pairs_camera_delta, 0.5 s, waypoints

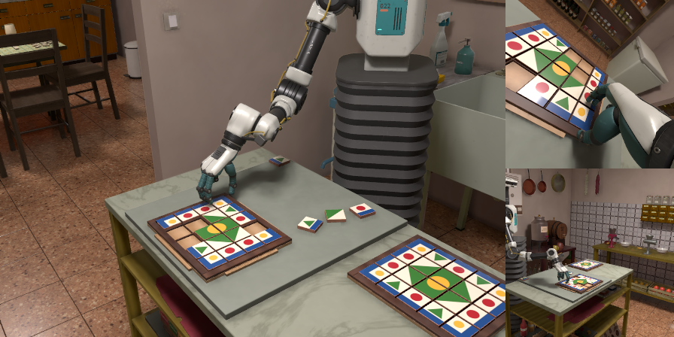R -91 73 1417, 4 90 44, -81 29 -52, 61, tips 15 9 124, 24 85 125, 6 85 125, -10 40 64, -22 39 56. Base. Camera 751, -3 -89 -45

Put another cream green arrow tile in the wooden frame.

position x=+29 y=-37 z=+26 rotation rx=+0.1 ry=+0.0 rz=+0.0 grip=-1 thumb thumb_x=+0 thumb_y=+1 thumb_z=+0 index index_x=+0 index_y=+1 index_z=+0 middle middle_x=+0 middle_y=+0 middle_z=+0 ring ring_x=+0 ring_y=+1 ring_z=+2 little little_x=+1 little_y=+0 little_z=+3 | base forward=+0 left=+0 turn_left=+0.0
